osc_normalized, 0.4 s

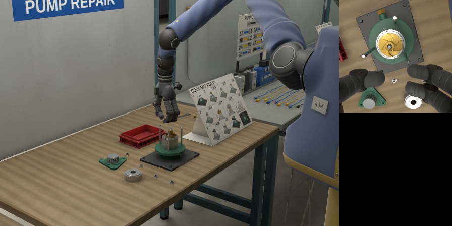R 224 -794 197, 1 0 -100, 7 100 0, 31, tips 0 -27 159, 15 26 160, -15 26 160. Base. Camera 1313 795 883, -54 -78 -32, -82 57 1

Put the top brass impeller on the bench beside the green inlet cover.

[-0.211, -0.072, -0.234, 0.000, 0.000, 0.000, 0.58, 0.000, 0.000, 0.000, 0.000, 0.000, 0.000, 0.000, 0.000, 0.000, 0.000, 0.000, 0.000]
